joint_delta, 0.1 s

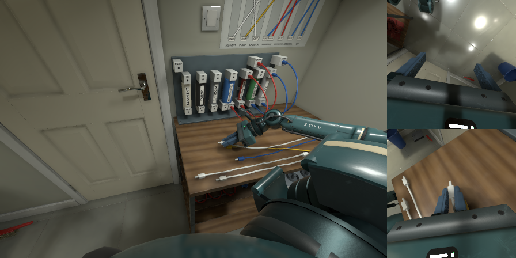R joints 106 109 -120 113 -59 46 -61, 370 -401 56, 51 54 -67, 73 -69 0, 14. L joints 151 89 -124 125 -73 110 -142, 301 378 210, 0 0 -100, 1 100 0, 110. Torso joints 318. Base. Head -34 38. Camera 101 -48 459, 65 -44 -61, -56 -83 0

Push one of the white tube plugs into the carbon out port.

R471494538511438438631486 B500500500
